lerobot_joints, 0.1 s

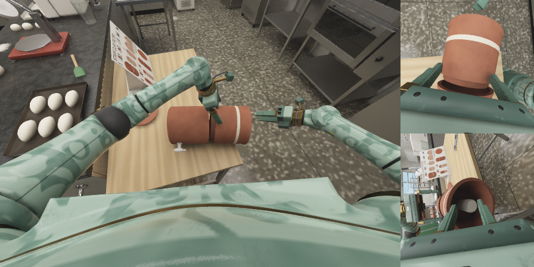R joints 8 62 -27 94 137 -47 0, 443 -305 156, 46 74 -49, 6 -57 -82, 47. L joints 61 0 -65 71 94 -94 -8, 464 -112 193, -5 -43 -90, -99 11 0, 110. Torso joints 430. Base. Camera 103 -5 649, 48 -3 -88, -7 -100 0
{"right_j1.pos": 8.4, "right_j2.pos": 62.3, "right_j3.pos": -27.2, "right_j4.pos": 93.8, "right_j5.pos": 136.6, "right_j6.pos": -46.9, "right_j7.pos": -0.1, "right_grip.pos": 42, "left_j1.pos": 60.8, "left_j2.pos": 0.0, "left_j3.pos": -65.1, "left_j4.pos": 70.9, "left_j5.pos": 93.8, "left_j6.pos": -93.8, "left_j7.pos": -8.4, "left_grip.pos": 100, "t1.pos": 430.4, "forward.pos": 0.0, "left.pos": 0.0, "turn_left.pos": 0.0}

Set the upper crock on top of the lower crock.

{"right_j1.pos": 7.4, "right_j2.pos": 58.4, "right_j3.pos": -23.9, "right_j4.pos": 88.1, "right_j5.pos": 147.8, "right_j6.pos": -56.5, "right_j7.pos": -3.4, "right_grip.pos": 42, "left_j1.pos": 60.8, "left_j2.pos": 0.0, "left_j3.pos": -65.1, "left_j4.pos": 70.9, "left_j5.pos": 93.8, "left_j6.pos": -93.8, "left_j7.pos": -8.4, "left_grip.pos": 100, "t1.pos": 430.4, "forward.pos": 0.2, "left.pos": 0.2, "turn_left.pos": 0.0}
